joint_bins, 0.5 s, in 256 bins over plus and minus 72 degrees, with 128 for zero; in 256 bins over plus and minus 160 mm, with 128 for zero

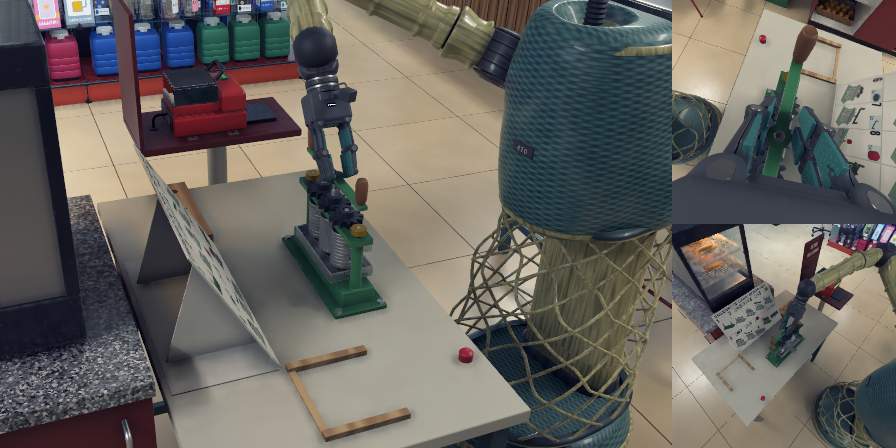R joints 120 43 69 112 122 50 -21, 688 -7 245, 10 56 -82, 98 -18 0, 33. Torso joints 544. Base. Camera 1485 1159 969, -48 -71 -51, -84 54 4

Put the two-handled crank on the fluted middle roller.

127 128 127 129 127 126 128 43 128 128 128 128
